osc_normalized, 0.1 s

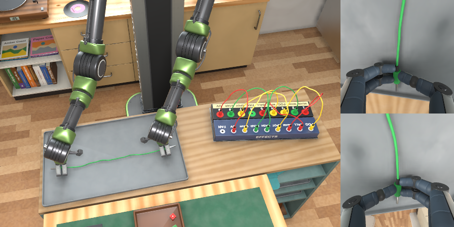R 530 -521 7, 8 -17 -98, 100 1 7, 4, tips 0 -10 125, 12 12 130, -12 11 130. L 525 -88 7, 7 12 -99, -100 0 -7, 4, tips 0 10 125, 12 -11 130, -12 -11 130. Base. Camera 1243 -206 1269, -58 11 -81, 20 98 0

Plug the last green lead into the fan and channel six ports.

[0.060, 0.067, 0.038, 0.038, -0.071, 0.001, 1.00, 0.000, -0.019, 0.019, 0.000, 0.012, 0.013, 0.000, 0.012, 0.012, 0.045, 0.005, 0.057, -0.049, -0.024, 0.056, 1.00, 0.000, 0.000, 0.000, 0.000, 0.000, 0.000, 0.000, 0.000, 0.000, 0.000, 0.000, 0.000]
